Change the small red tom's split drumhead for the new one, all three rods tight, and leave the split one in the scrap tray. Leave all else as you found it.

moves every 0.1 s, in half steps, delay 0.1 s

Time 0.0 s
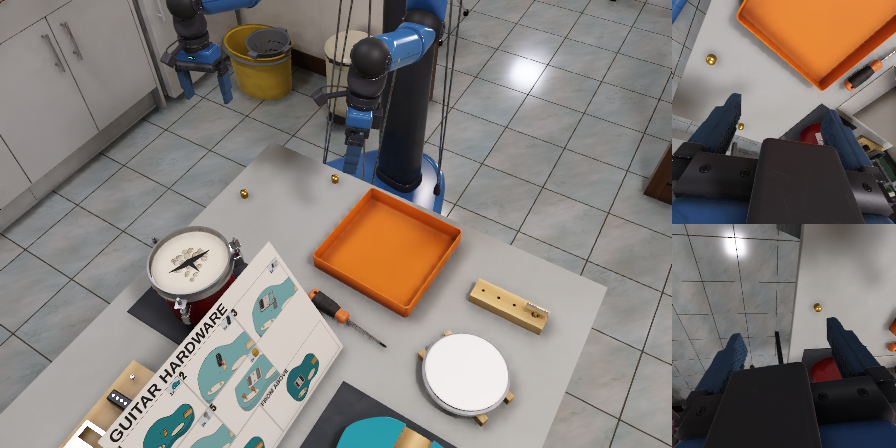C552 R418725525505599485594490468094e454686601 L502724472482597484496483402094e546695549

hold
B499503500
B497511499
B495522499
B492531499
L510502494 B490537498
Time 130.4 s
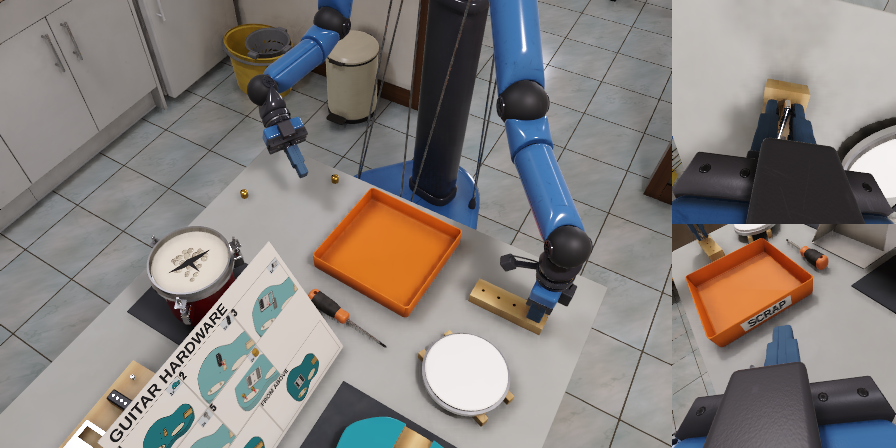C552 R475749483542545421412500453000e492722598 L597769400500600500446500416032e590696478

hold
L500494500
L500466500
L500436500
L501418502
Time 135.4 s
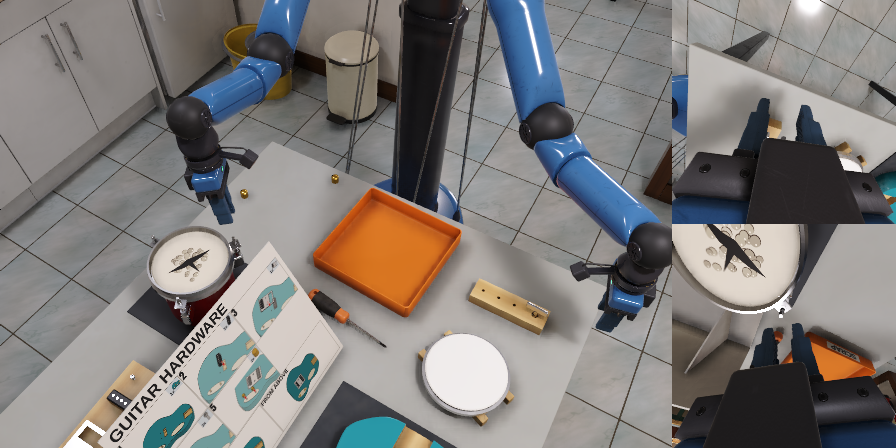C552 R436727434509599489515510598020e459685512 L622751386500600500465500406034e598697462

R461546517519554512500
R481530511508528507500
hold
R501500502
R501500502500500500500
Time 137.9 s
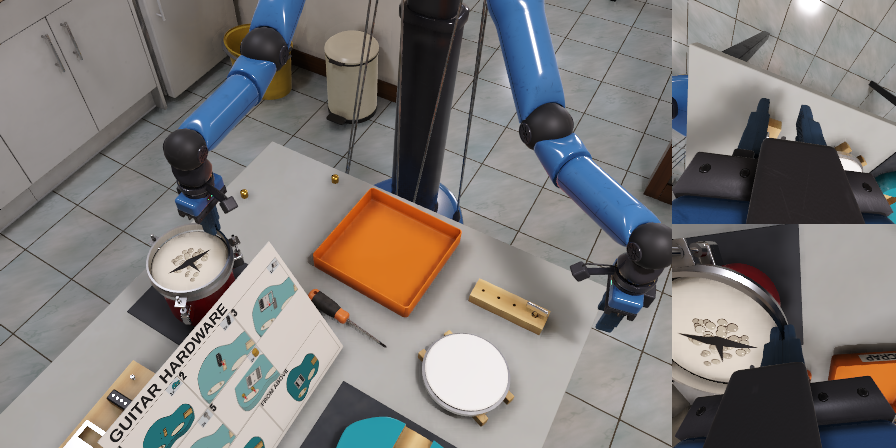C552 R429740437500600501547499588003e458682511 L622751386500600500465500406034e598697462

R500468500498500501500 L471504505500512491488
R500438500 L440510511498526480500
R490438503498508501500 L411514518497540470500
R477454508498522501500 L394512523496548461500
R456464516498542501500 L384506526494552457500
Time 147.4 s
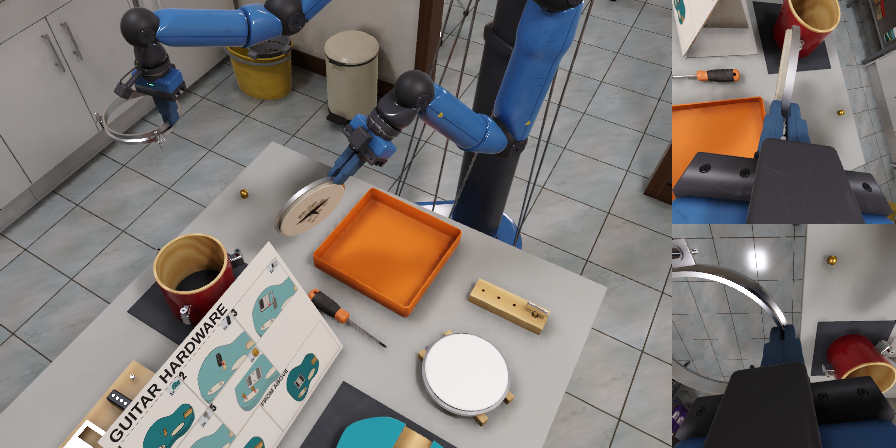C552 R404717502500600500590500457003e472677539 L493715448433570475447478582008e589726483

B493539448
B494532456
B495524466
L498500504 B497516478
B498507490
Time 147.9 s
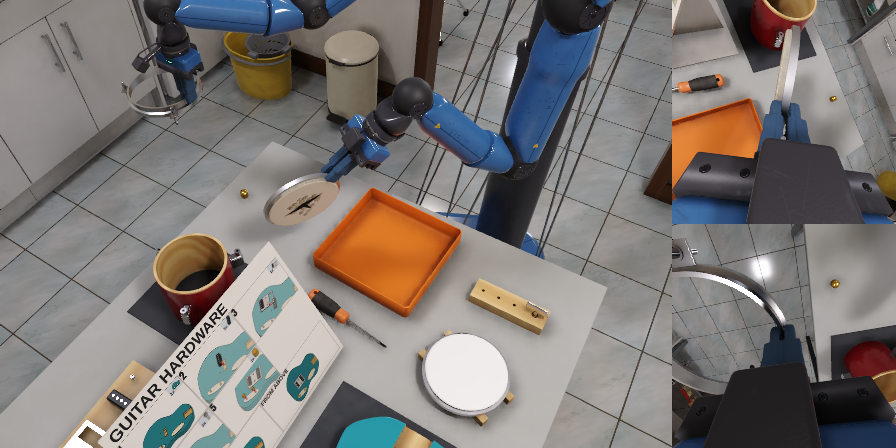C552 R410717516500600500583500444003e483677544 L490715450430570486460478589008e590726471

hold
hold
hold
hold
hold
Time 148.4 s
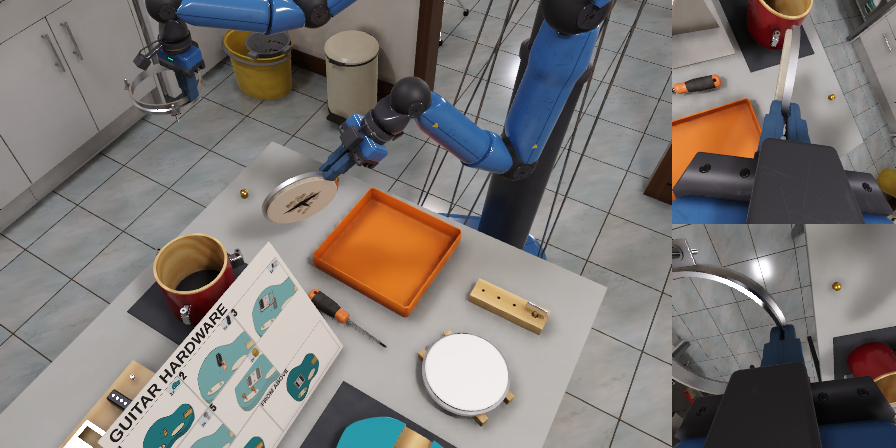C552 R410717518500600500583500444003e483677544 L490715451431571486460478589008e590726470

hold
hold
hold
hold
L521506488476504498500
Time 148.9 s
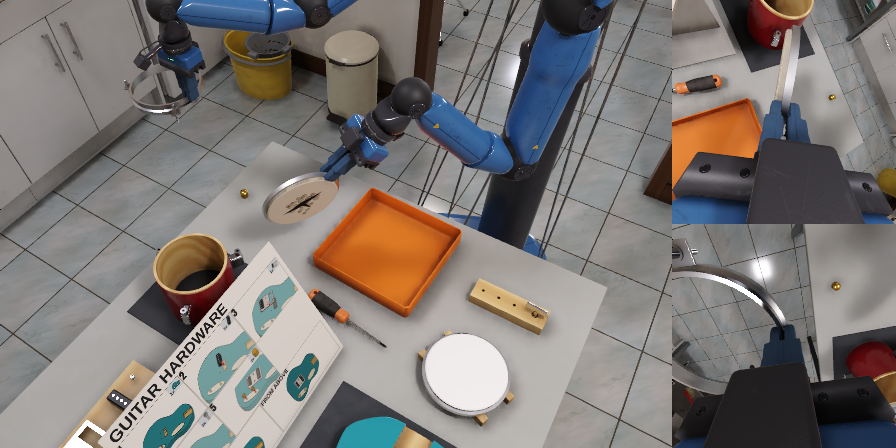C552 R410717517500600500583500444003e483677544 L490715450431571486460478589008e590726470

L546516472450508494500
L568528462429512487500
L580534459412518483500
L584536466406528480500
L579534478408534479500
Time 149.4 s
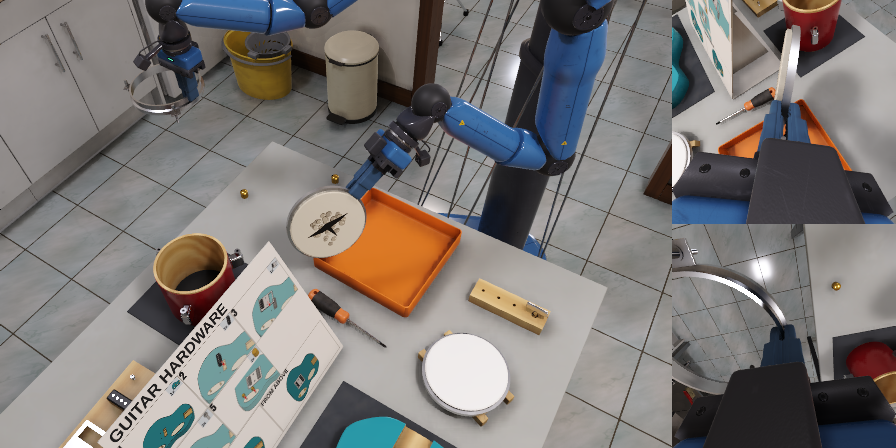C552 R410717517500600500583500444003e483677544 L509724441433554449481553582008e619724473

L571538496412540478500
L567546513417548476500
L564558533423554474500
L563570547433556476500
L550572543455546482500
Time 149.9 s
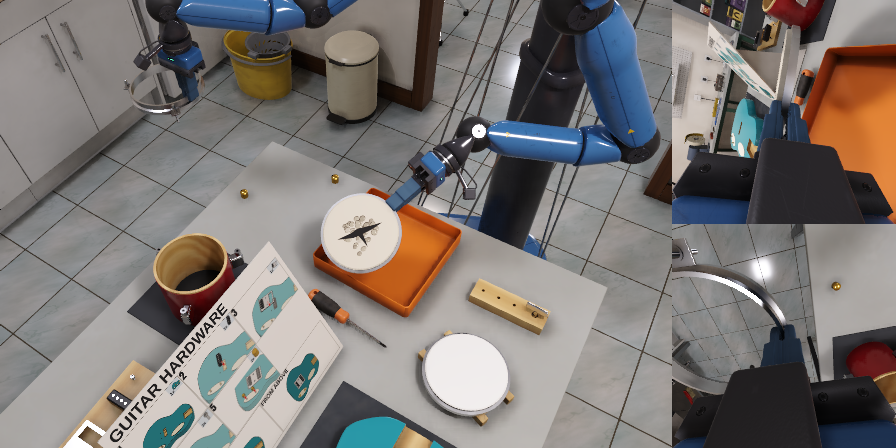C552 R410717517500600500583500444003e483677544 L527740448418534454525594524008e652708465

L536562530476530486500
L518536515489514493500
hold
hold
L500498500
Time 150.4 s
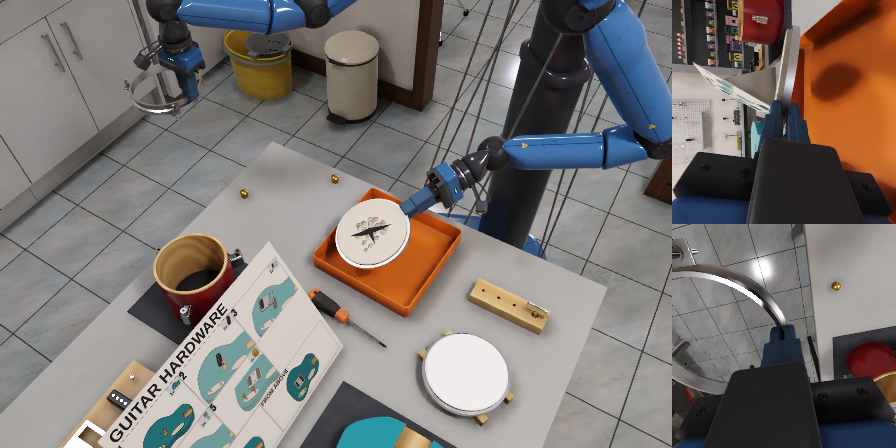C552 R410717517500600500583500444003e483677544 L530746451415534460531594515008e656704463

hold
L503506501
L505540502500502500500
L508570502
L505564502
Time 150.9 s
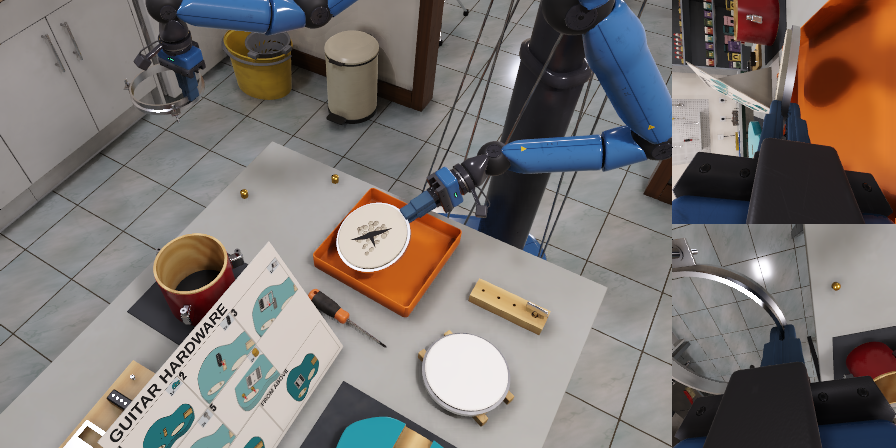C552 R410717517500600500583500444003e483677544 L531754451415534460531594514008e655705463

L503542501500500500512
L501522502502500499500
L501506502
hold
L502502499501500497504
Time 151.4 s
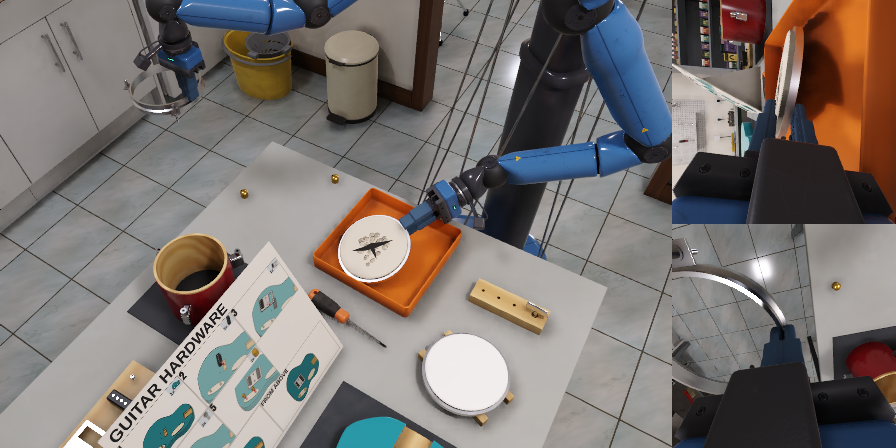C552 R410717517500600500583500444003e483677544 L531760451415535461531594515025e653707463

L503514501506500485500
L505526502513500474500
L504532502515500469506
L501532502514500467500
L501530502515502469500
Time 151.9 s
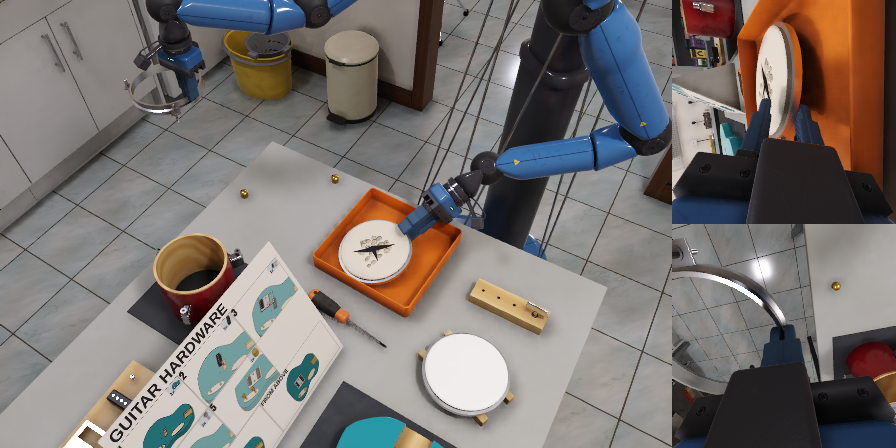C552 R410717517500600500583500444003e483677544 L532767451425556465551583524030e652709471

L509510508510502481500
L520490512
L517488506502500499500
hold
hold
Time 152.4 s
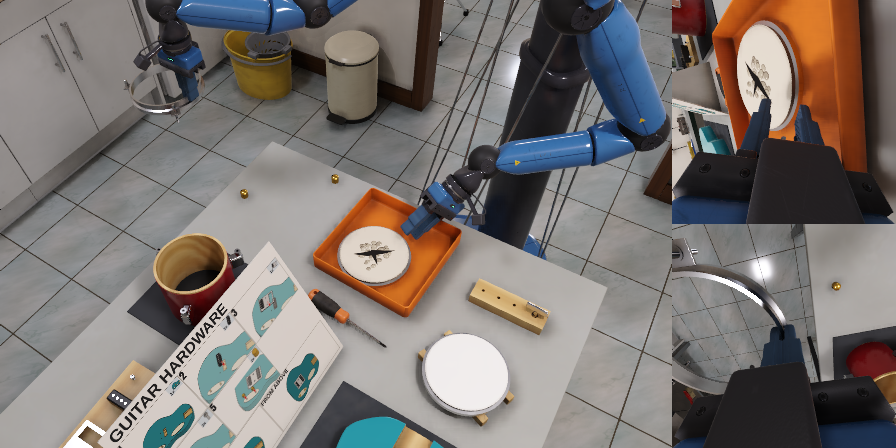C552 R410717517500600500583500444003e483677544 L535767453430564468558577527030e653708473

hold
hold
hold
hold
hold
L504476502
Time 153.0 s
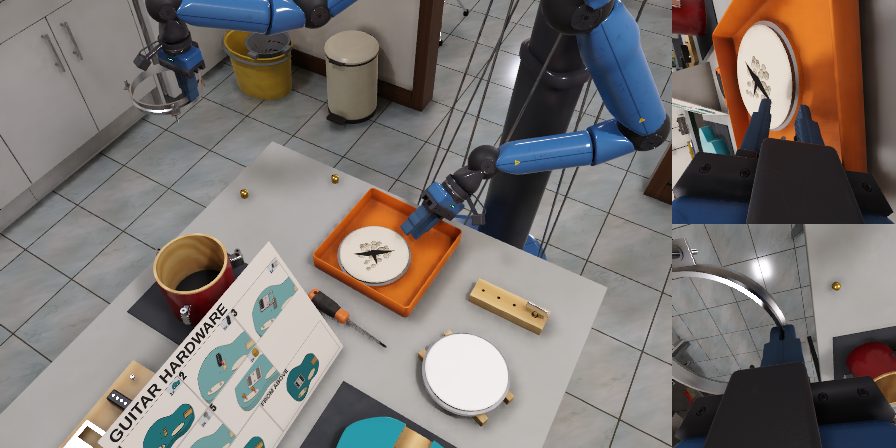C552 R410717517500600500583500444003e483677544 L535767453430564468558577527030e653708473

L507454505
L510446506
L508446502503498501500
L499446489513484502500
L489448476525464504500
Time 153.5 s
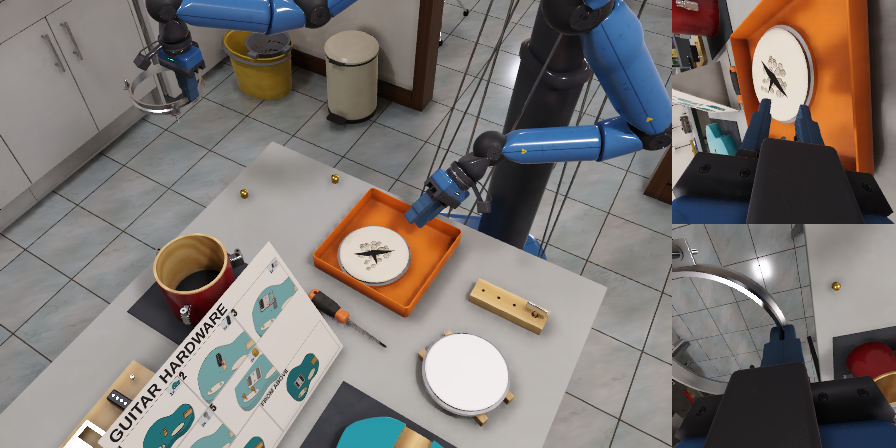C552 R410717517500600500583500444003e483677544 L536754453432565467556576534030e656705472

L486460467543442508500
L486474459557426511500
L486486459563420515500
L487494461564418516500
L490500462564416516500
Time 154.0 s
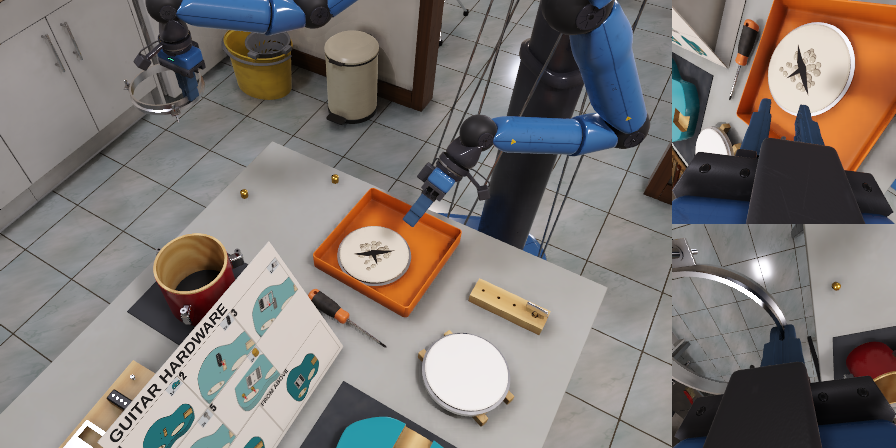C552 R410717517500600500583500444003e483677544 L532747442448577464505545589030e640715482

L491500464564416516500
L491500464563418517500
L490500462561416518500
L491500459561414518500
L493500456560416517500
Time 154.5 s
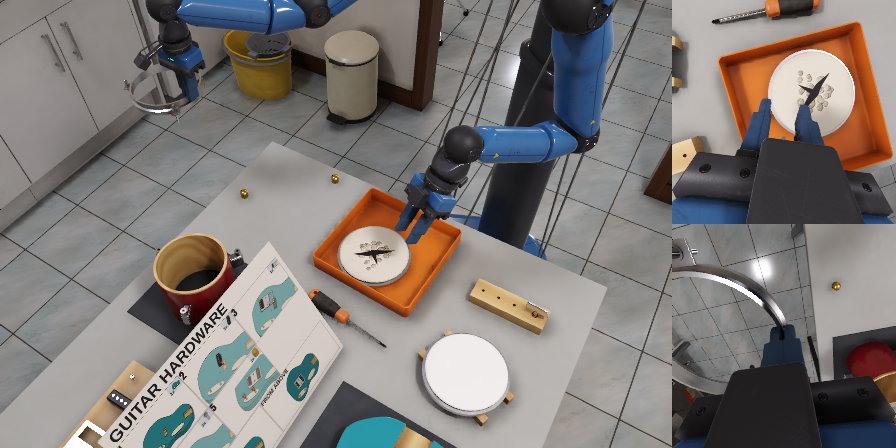C552 R410717517500600500583500444003e483677544 L530747432458588477431485571030e619723485

L498500451562416516500
L500500447562414516500
L504498442561414514500
L508498441560414512500
L515498437561414511500
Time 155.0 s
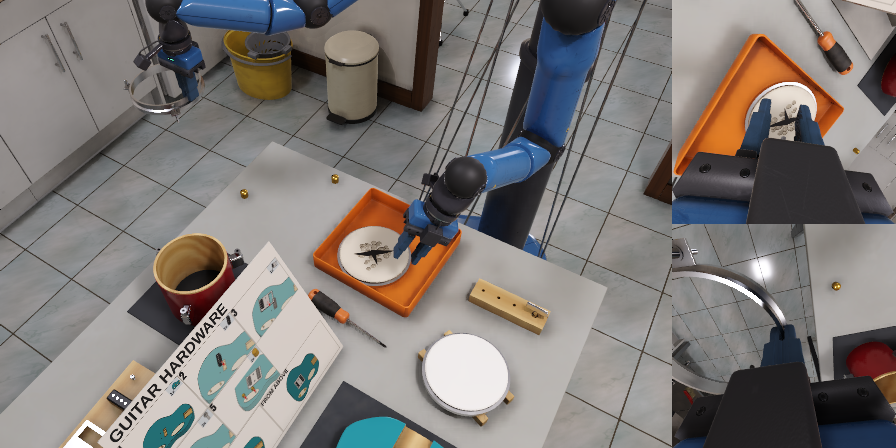C552 R410717517500600500583500444003e483677544 L530747419457590493410456491030e602726477

L522498433563416510500
L529498429563416510500
L535500427565416509500
L544502427567418508500
L551502428567420508500
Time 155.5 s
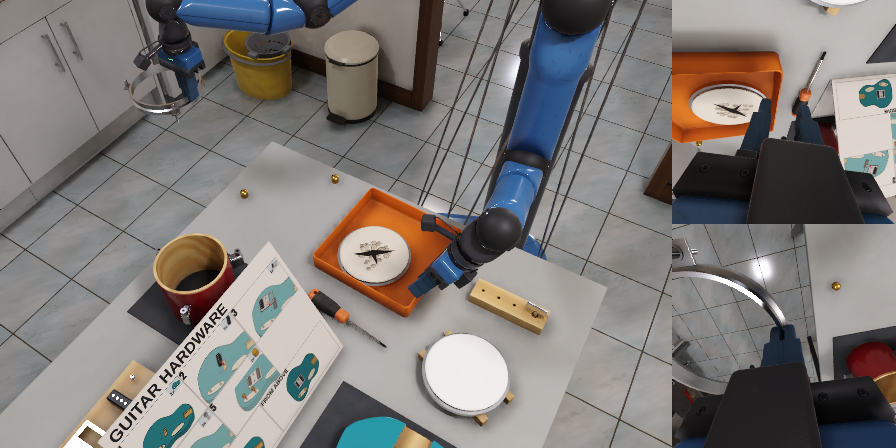C552 R410717517500600500583500444003e483677544 L538748398445583511463488408030e595725462

L561502429568420510500
L568504429571422513500
L575508433572424514500
L583512435575426515500
L590518440574430518500
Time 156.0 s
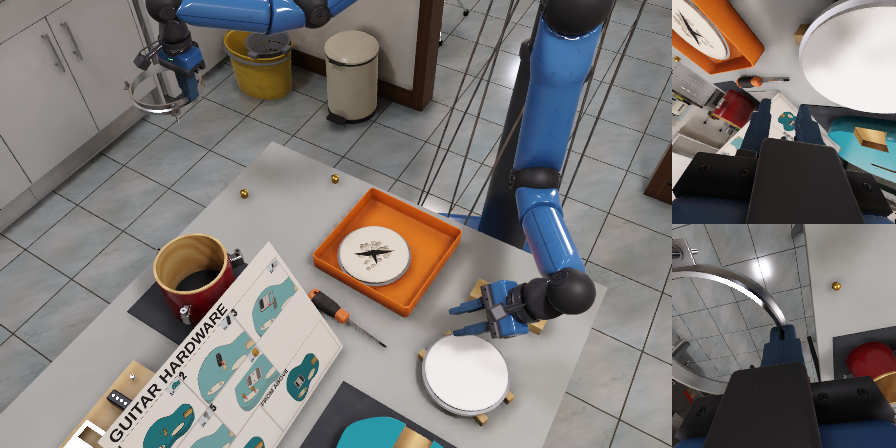C552 R410717517500600500583500444003e483677544 L557750378425564515529553421030e599723449

L596526446576432521500
L599538456576434524500
L596550466569440525500
L571556483552456519500
L539554496533474509500
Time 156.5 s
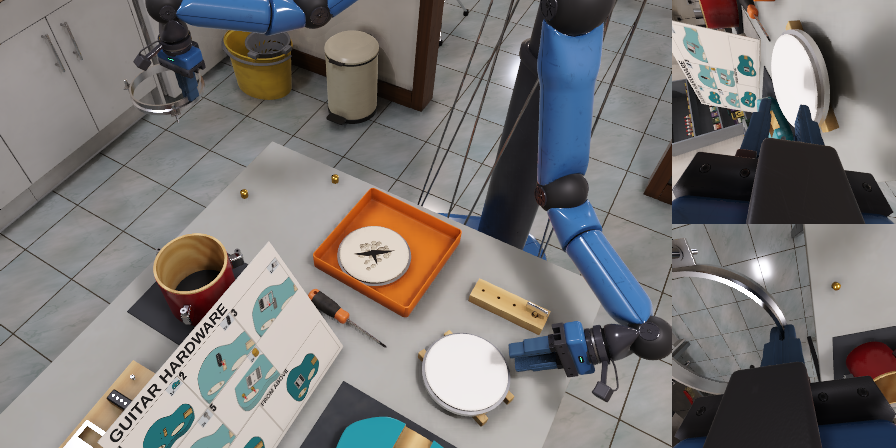C552 R410717517500600500583500444003e483677544 L581759368408540503539591488030e610719440

L514534501515488503500
L504512502
hold
hold
L500500500
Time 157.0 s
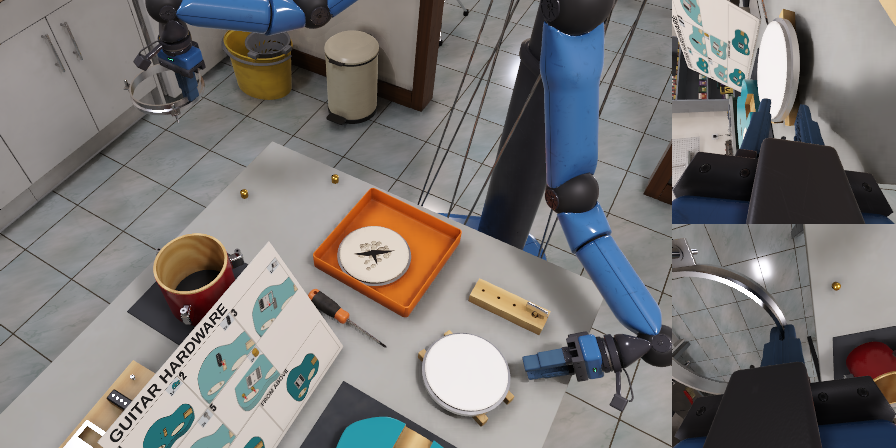C552 R410717517500600500583500444003e483677544 L584765368407537499537593501030e611719439

L498502501
L490510503
L481516504
L478520506
L476520507
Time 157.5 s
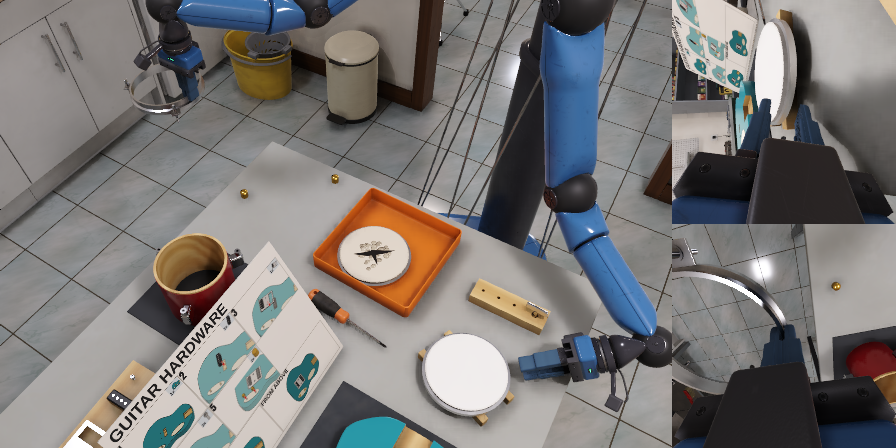C552 R410717517500600500583500444003e483677544 L581768369407537500537593501030e610719440

L477512504
L482502501
L484498500
L484498500498500501500
L491492500498500505500
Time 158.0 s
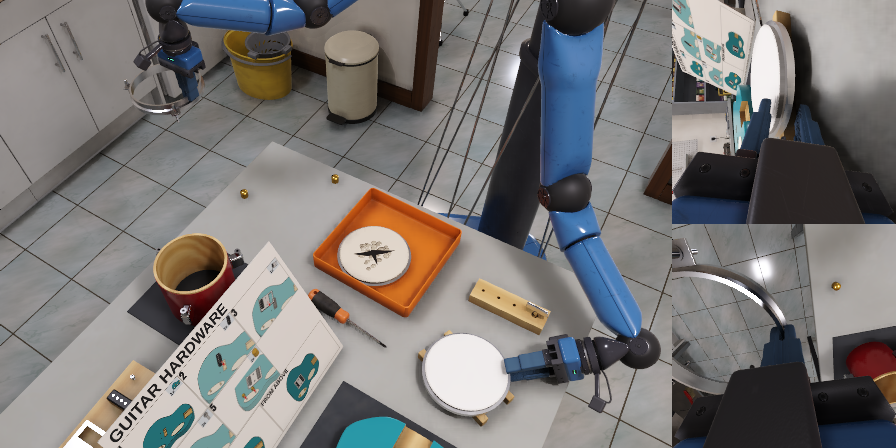C552 R410717517500600500583500444003e483677544 L575770369407537499537593500030e607720441

L498484501499500514493
L504474500500500528500
L506472499500500537470
L504480500500500525500
hold
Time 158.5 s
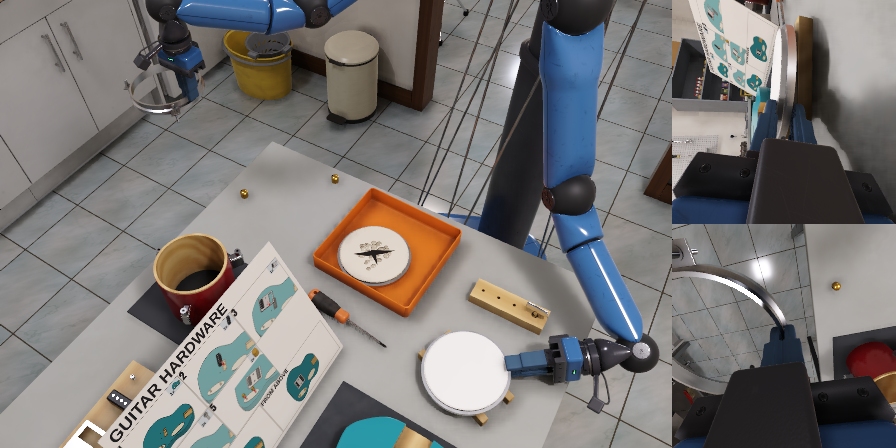C552 R410717517500600500583500444003e483677544 L575765369401517499517599500015e610718437

hold
hold
hold
hold
hold
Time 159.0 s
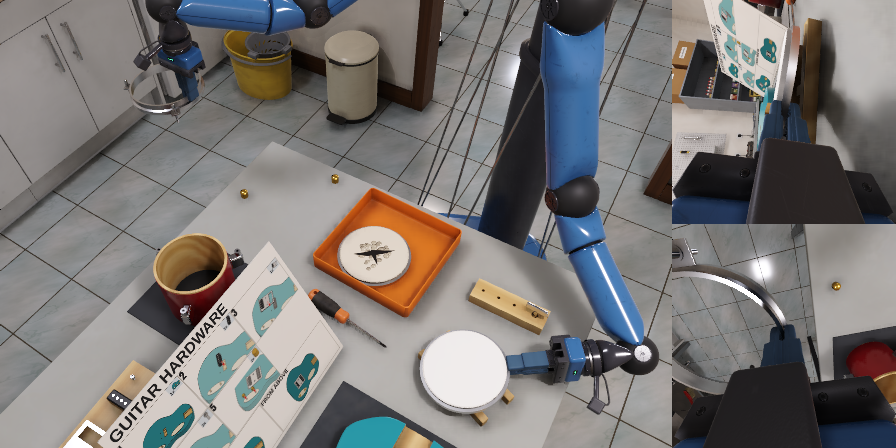C552 R410717517500600500583500444003e483677544 L575764369401516499516599500008e610718437

L500480500
L500460500498502501500
L492452498491506496500
L481448495484512488500
L461442497474522478500
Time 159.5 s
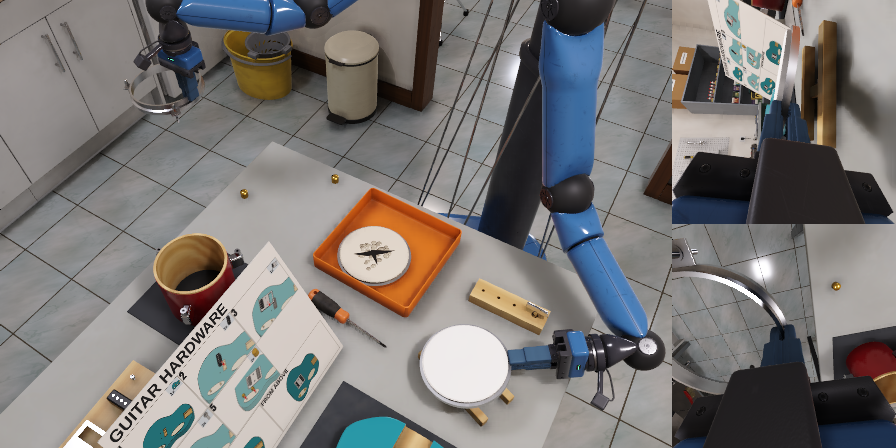C552 R410717517500600500583500444003e483677544 L573755369402521503521598493008e608720440

L444434495462530469500
L434432496453534462500
L427436500451532459500
L422440508449528458500
L420440513446524457500
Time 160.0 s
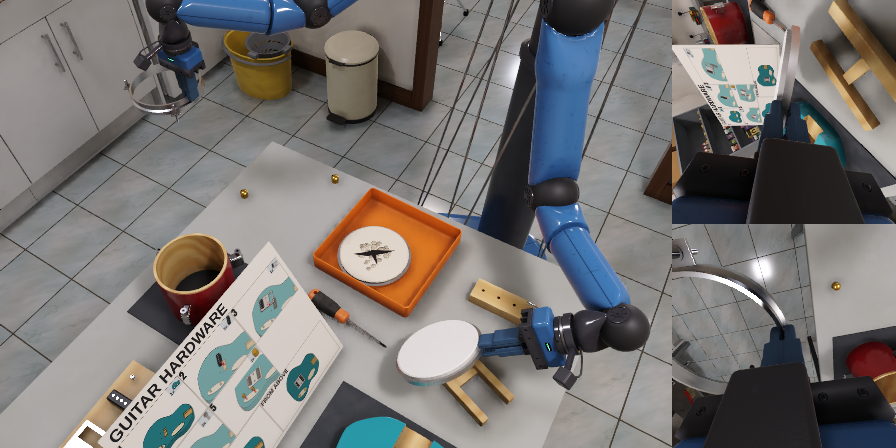C552 R410717517500600500583500444003e483677544 L555737368420559512545571446008e599720439

L419440518442518459500
L419442523438514464500
L424446532437510469500
L434448537436506472500
L449454545436504476500
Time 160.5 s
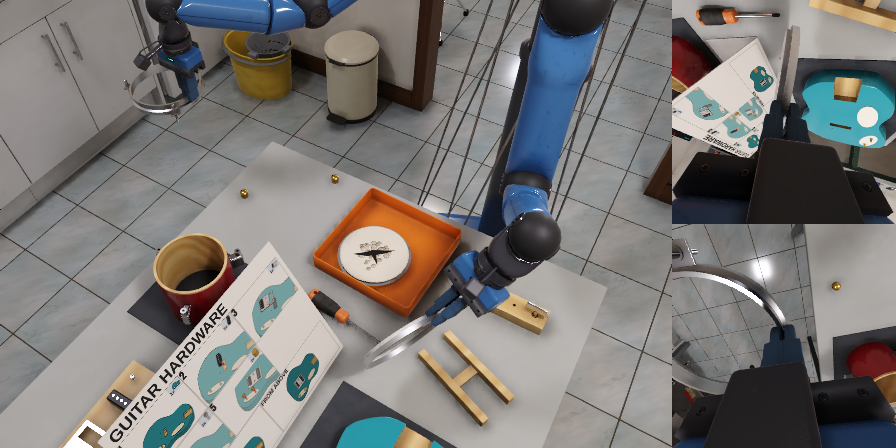C552 R410717517500600500583500444003e483677544 L533722376446581477552511415008e589723449

L464460550438506480500
L483470547445508480500
L498480538456508483500
L503492521475504493500
hold
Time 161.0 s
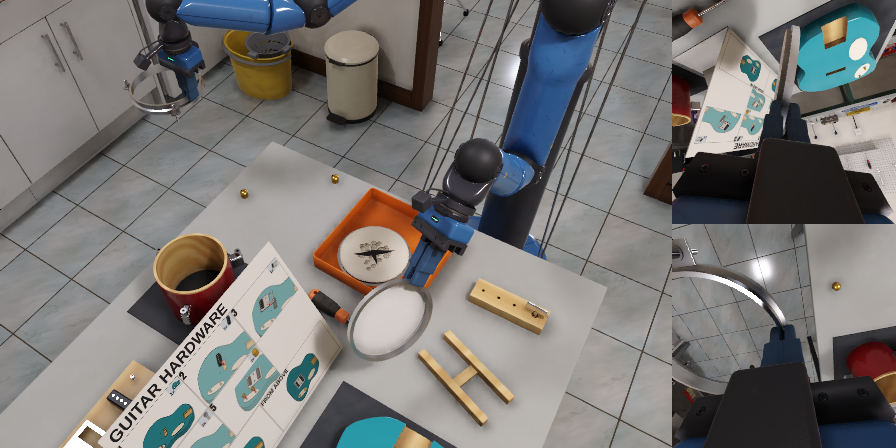C552 R410717517500600500583500444003e483677544 L529715387455570445545464418008e593726466

L501500497500500500500
hold
hold
hold
hold
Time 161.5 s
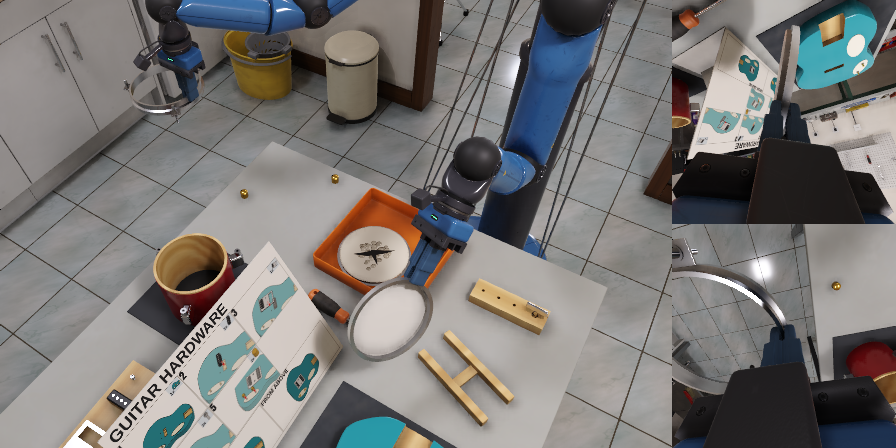C552 R410717517500600500583500444003e483677544 L529715386456571445545465418008e593726466

B500498502
B501495506
B502493509
B502492510
B502492511
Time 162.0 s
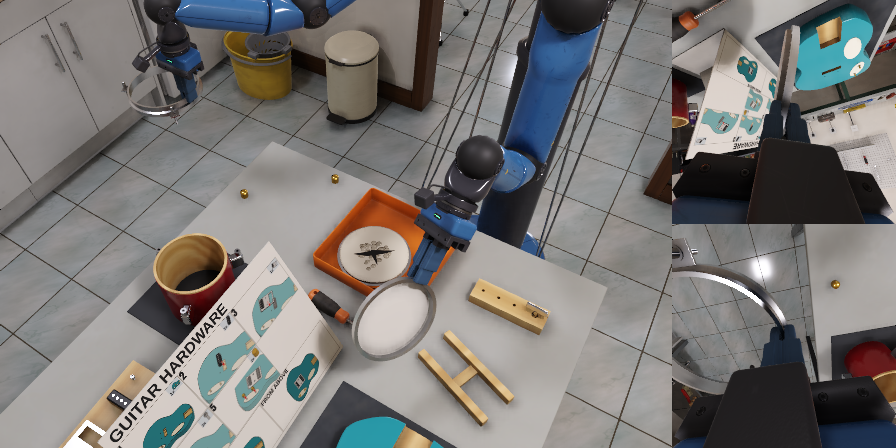C552 R409717515500600500584500446003e481677544 L531715387457571444547465419008e593726468

B502492510
B502493508
B501496505
hold
B500500501
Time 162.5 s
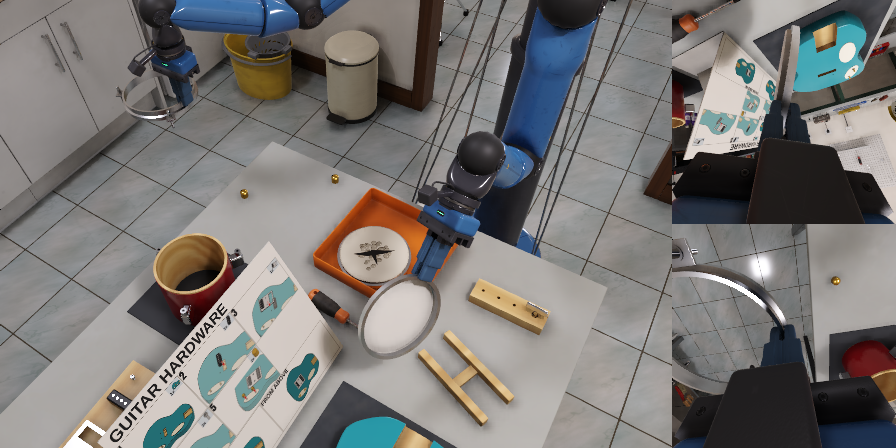C552 R408717513500600500585500448003e479677543 L532715388458571443549465420008e593726470

hold
B500499501
B500499502
B500498502
B501498502
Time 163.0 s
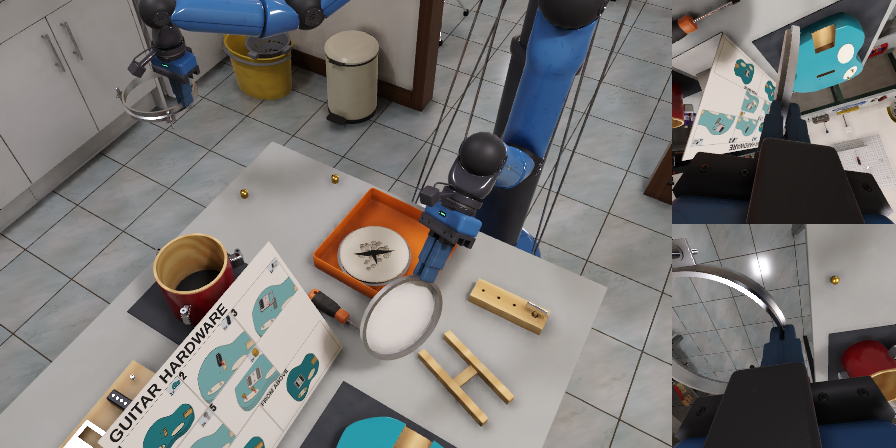C552 R408717512500600500586500448003e479677543 L533715388459571443550465421008e593726471

B501497503
B501497504
B500497504
B500497504
B501497505
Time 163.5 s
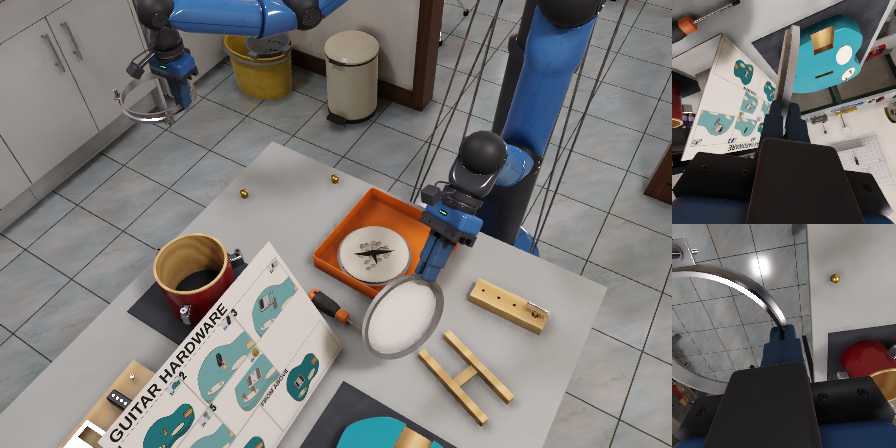C552 R407717511500600500586500450003e478677543 L534715388459571442551465421008e593726472

B501496505
B501496505
B501496505
B501496506
B501495506
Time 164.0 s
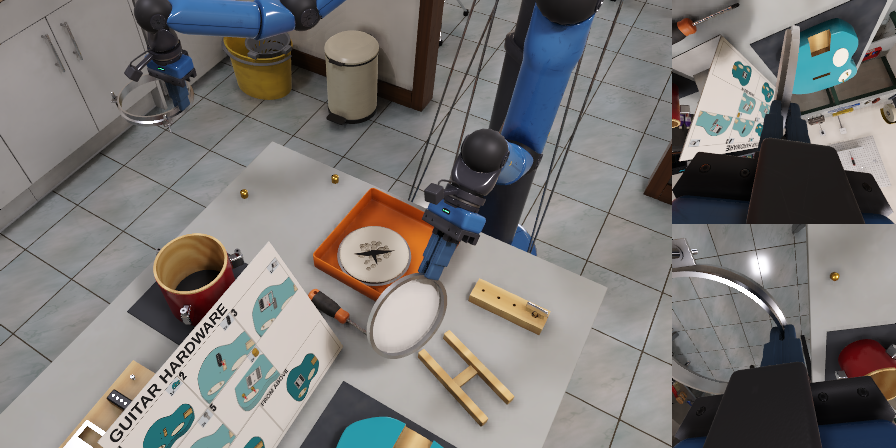C552 R406717509500600500587500451003e476677542 L535715389461571441552465422008e593726474

B501495506
B501495506
B501495507
B502495507
B502495507
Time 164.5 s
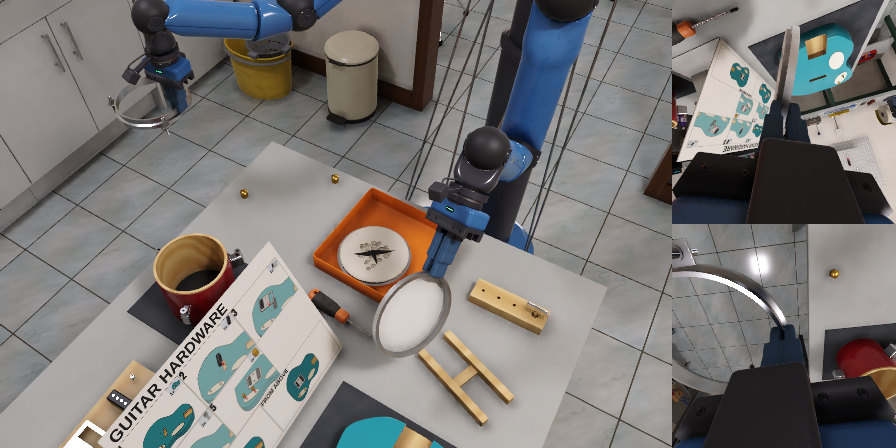C552 R405717506500600500589500454003e474677541 L538715390462571440554465424008e592726476

B501495507
B501495507
B501495507
B501494507
B501494507
